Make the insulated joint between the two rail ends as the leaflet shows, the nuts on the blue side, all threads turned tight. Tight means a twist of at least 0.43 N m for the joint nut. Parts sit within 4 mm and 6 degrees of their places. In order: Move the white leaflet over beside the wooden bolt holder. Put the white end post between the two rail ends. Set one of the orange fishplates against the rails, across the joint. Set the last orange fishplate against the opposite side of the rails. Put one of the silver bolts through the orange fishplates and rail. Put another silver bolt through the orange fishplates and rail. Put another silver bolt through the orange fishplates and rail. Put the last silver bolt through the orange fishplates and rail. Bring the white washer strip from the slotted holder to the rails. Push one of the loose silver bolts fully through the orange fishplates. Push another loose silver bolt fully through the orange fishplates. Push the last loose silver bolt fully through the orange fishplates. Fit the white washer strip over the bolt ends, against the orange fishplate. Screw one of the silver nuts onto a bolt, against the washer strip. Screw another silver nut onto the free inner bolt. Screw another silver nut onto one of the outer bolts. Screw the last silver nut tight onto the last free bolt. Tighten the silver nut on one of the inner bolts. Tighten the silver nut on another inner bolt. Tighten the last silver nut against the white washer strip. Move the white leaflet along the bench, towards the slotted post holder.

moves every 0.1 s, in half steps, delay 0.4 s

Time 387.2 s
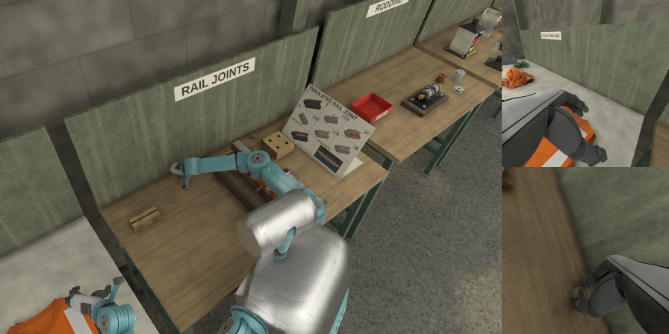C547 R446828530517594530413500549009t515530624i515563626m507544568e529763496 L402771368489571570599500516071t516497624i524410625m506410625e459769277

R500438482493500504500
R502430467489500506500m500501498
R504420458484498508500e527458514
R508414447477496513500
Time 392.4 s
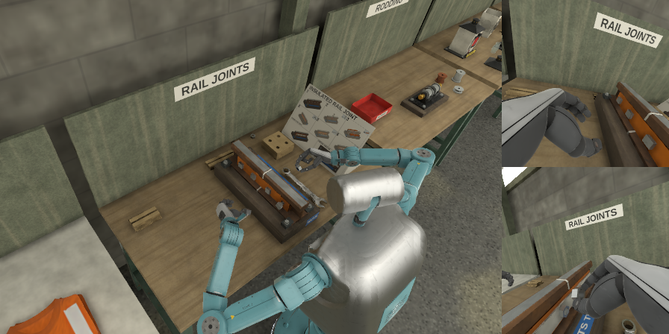C547 R576785516427552456437472572009t516530624i515563625m507545562e697760510 L509789462551557564580494441042t515482624i524425625m506424625e495788349

R507516484498500507500e511532485 L529512507506506498500m500499500e507514502
R509522480498500507500e514540483 L535516508506508495500
R509524477496498508500e511542478 L539520510508510494500
R508526478495498509500e511544478 L543520509509510495500
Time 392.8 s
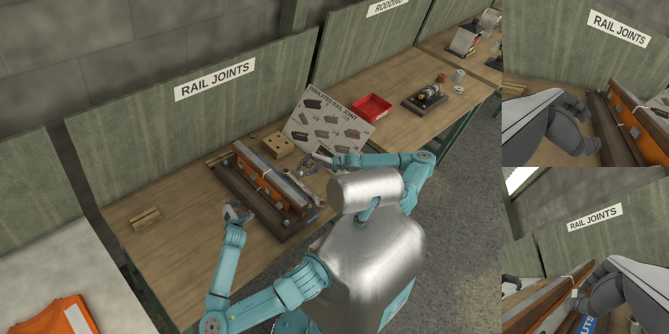C547 R578788513425546453437471572009t516530624i515563626m507545562e699762508 L515792464557553563577494436040t515481624i524425625m506425625e497791349

R508526478495498509500 L544520510509508495500
R508532475496498508500 L554524512511510494500
R503540469498498510500 L575532522515514490500
R496544464496498508500 L584534527516514492500
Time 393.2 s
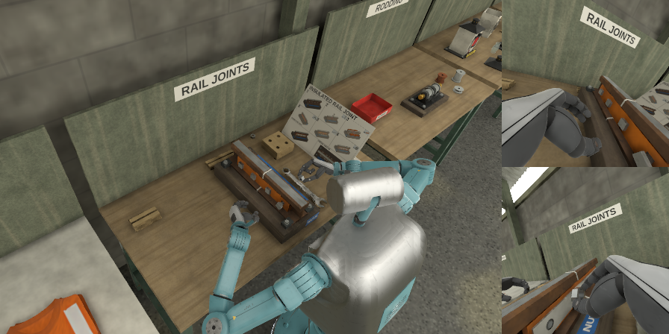C547 R579792508423541451438469572009t516530624i515563625m507545562e701770505 L523796465562548562572495431041t515481624i524425625m506425625e499795350

R492536471497500505500t500517495 L571524527511508494500
R489522480 L547512523506504495500
R492510491 L521504513
hold
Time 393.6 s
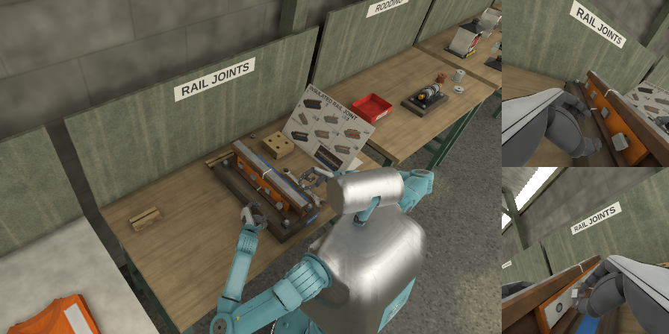C547 R580799502421534449439466572009t516530624i515563625m507545562e702780500 L537801469570538561566498425041t515481624i524425625m506425625e505804352

L500500500
hold
L503500500505500506500
L511502504521500519500
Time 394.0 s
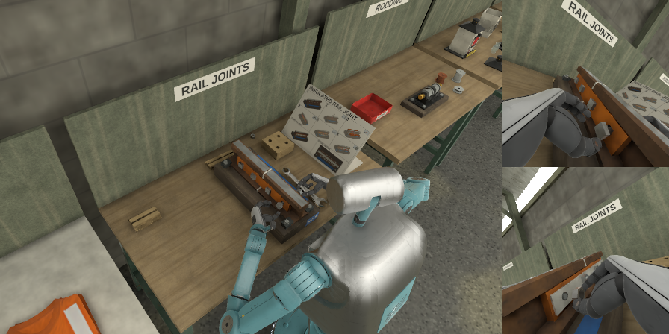C547 R578803499420532449440466573009t514530624i515563626m507545562e701788497 L546803472572534560564500423041t515481624i524425625m506425625e512813357

L519502508530500527500
L522502511527500524500
L520502512518500516500
L519500513
L516498513504500502500
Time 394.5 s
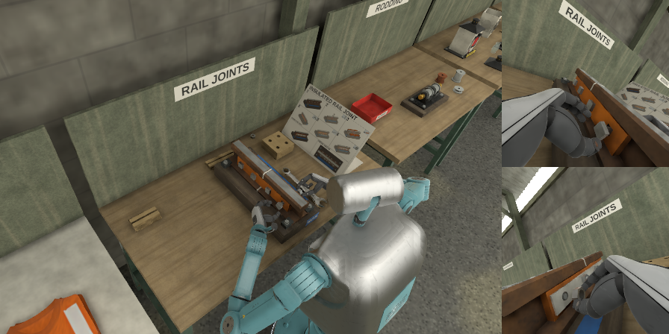C547 R578803499420532449440466572009t514530624i515563626m507545562e701788497 L547803473570534562564509423041t515481624i524425625m506425625e514814357

hold
hold
hold
hold
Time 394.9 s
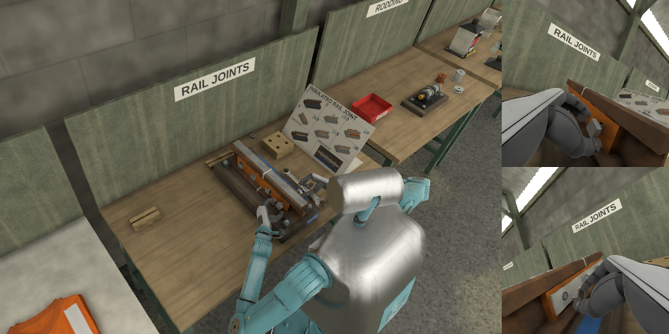C547 R578803499420532449440466572009t514530624i515563626m507545562e701788497 L551803475566533567561527426041t515481624i524425625m506425625e520818358

Lt500499500i500501500m500501500
Rt503517495 Lt500496500i500505500m500505500
hold
Lt500496500i500505500m500505500
Lt500497500i500505500m500505500
Lt500497500i500505500m500505500
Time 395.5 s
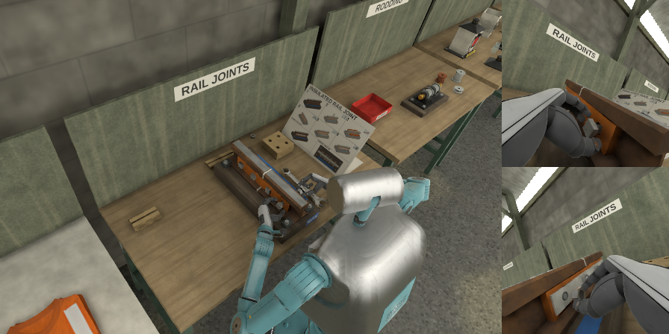C547 R578803499420532449440466572009t514530624i515563626m507545562e701788497 L552803476566533567561528426041t515481624i524425625m506425625e521819359

Lt500497500i500505500m500505500
Lt499497500i500505500m500505500
Lt499497500i500501500m500505500
Lt500497500m500499500
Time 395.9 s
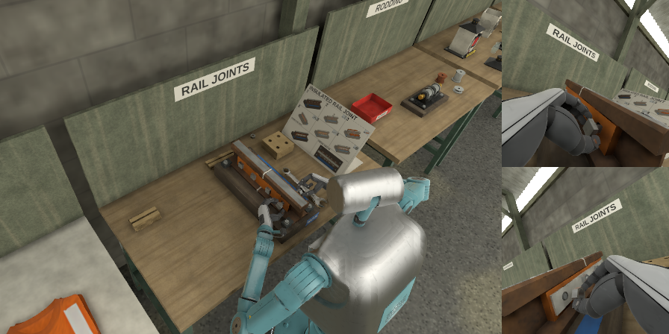C547 R578803499420532449440466572009t515530624i515563626m507545562e701788497 L552803476566533567561528426030t516477624i524432625m506432625e521819359

Lt500498500i500503499m500501499
Lt501490498i499507498m500505498
Lt501483495i499511497m499510496
Lt502481494i498512497m499511496
Lt502481494i498512497m499511496
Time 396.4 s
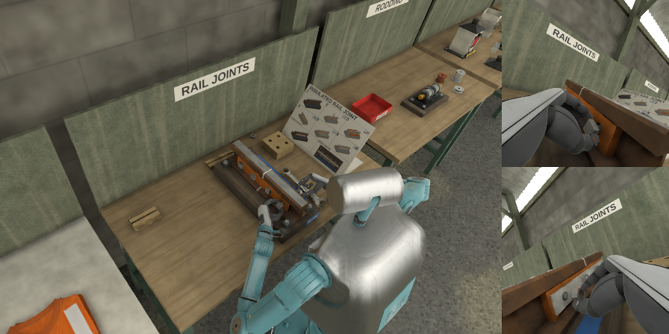C547 R578803499420532449440466572009t515530624i515563626m507545562e701788497 L552803476566533567561528426024t515474624i524434626m507435626e521819359

hold
hold
hold
hold
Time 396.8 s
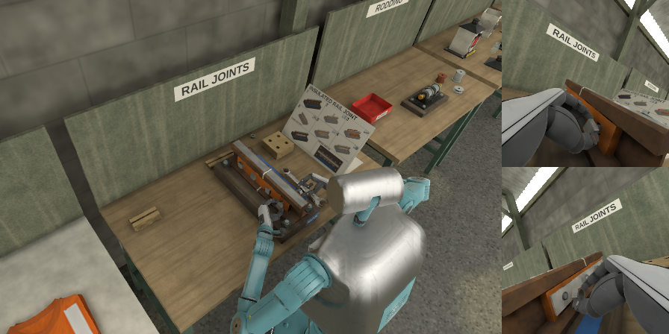C547 R578803499420532449440466572009t515530624i515563626m507545562e701788497 L552803476566533567561528426021t515472624i524436625m506436625e521819359

hold
hold
hold
L500500500493500495500
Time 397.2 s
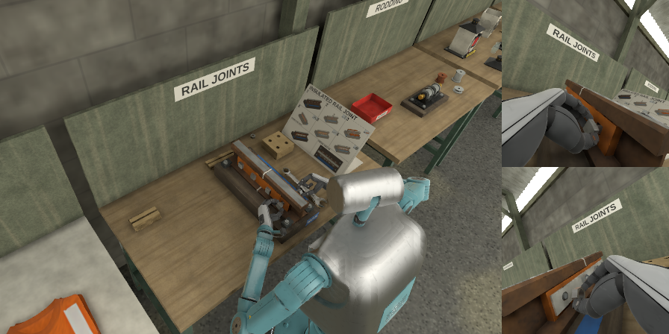C547 R578803499420532449440466572009t515530624i515563626m507545562e701788497 L552803476566533567561528426020t515472624i523436626m506437625e521819359

L498500501485500489500
L497500503482500484500
L497500503479500481500
L498498501480500482500
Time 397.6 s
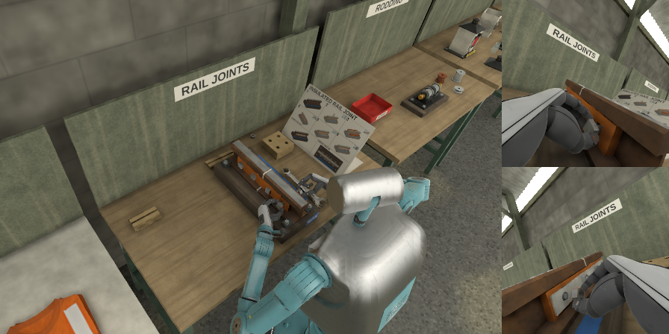C547 R578803499420532449440466572009t515530624i515563626m507545562e701788497 L552803476566533567562527426020t516472624i523436626m506437625e521819359

L498498501483500486500
L500498503490500490500
L504500505e493498511
L508500506499500498500t501480494m500509496e496500511
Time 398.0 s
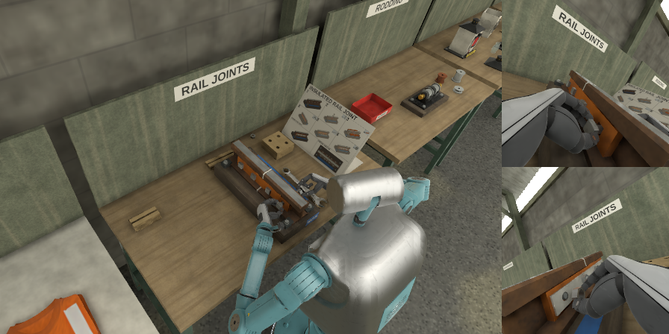C547 R578803499420532449440466572009t515530624i515563626m507545562e701788497 L552803477570534563564509424020t516472624i523436626m506437625e520819362

L506500508e502504512
L509500508e507506512
L508500506e509504511
L507500505
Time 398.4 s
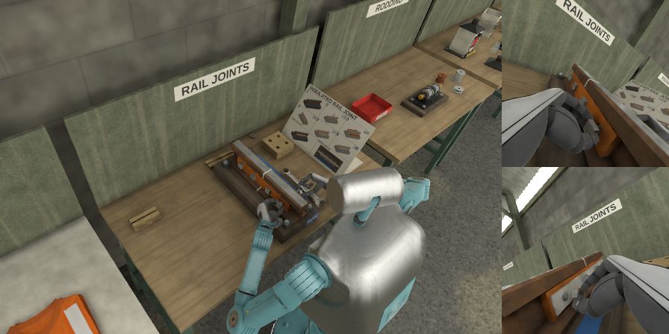C547 R578803499420532449440466572009t515530624i515563626m507545562e701788497 L552803477572534560564501423020t515472624i523437626m506437625e518819364

hold
hold
Lt501488497i499506498m500506498
Lt500498500i500501500m500501500
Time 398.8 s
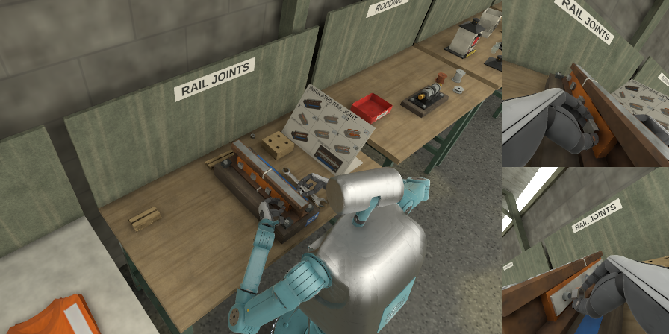C547 R578803499420532449440466572009t515530624i515563626m507545562e701788497 L554803479572534560564500423020t515472624i523437625m507437625e519819366

Lt500501500i500499500m500499500
Lt500501500i500498500m500498500
Lt500501500i500497500m500498500
Lt500502500i500497500m500497500
Lt500505500i500492500m500494500
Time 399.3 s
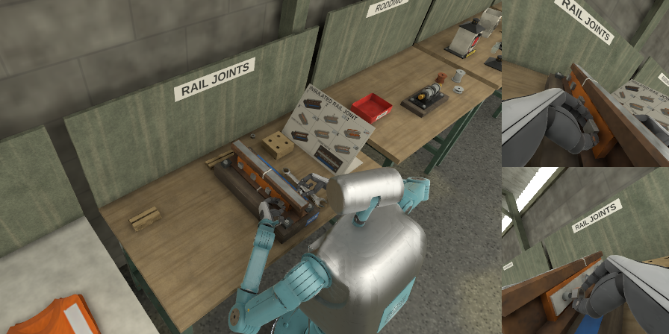C547 R578803499420532449440466572009t515530624i515563626m507545562e701788497 L554803479572533561564500423023t515474625i523436626m507436626e519820367

Li500491500
Lt501502500i501491500
Lt501499500i501493500
hold
Lt500499500i501497501
Li501499501
